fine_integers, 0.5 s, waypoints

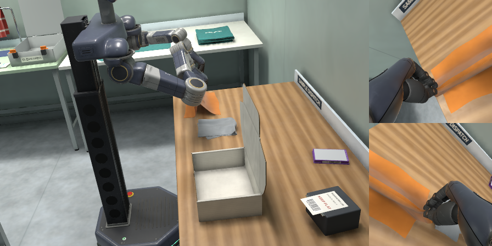R 385 52 122, -21 1 -98, 98 -3 -21, 0, tips 16 41 125, 22 53 126, 6 51 126, -13 47 122, -28 49 109. L 394 285 120, -21 1 -98, -98 3 21, 0, tips 15 -40 125, 22 -52 126, 5 -50 125, -12 -47 121, -27 -49 109. Base. Camera 312 -1643 860, 0 88 -47, 99 -5 -10
38472,5156,12202,-21424,-20739,2206,0,1610,4106,12501,2202,5297,12619,551,5089,12571,-1267,4729,12198,-2794,4912,10916,39437,28462,12028,20843,-21423,-2281,0,1530,-4046,12482,2217,-5155,12602,495,-4968,12533,-1230,-4697,12135,-2722,-4922,10942,0,0,0

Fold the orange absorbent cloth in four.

29266,5480,20031,-20341,-19691,3989,0,1965,7756,10468,1920,3166,11619,509,4024,11997,-1264,4762,12193,-2782,4986,10914,30123,28779,19877,19746,-20388,-4134,0,2015,-7705,10516,1878,-3010,11585,480,-4111,11970,-1225,-4708,12112,-2708,-5013,10940,12,-28,11
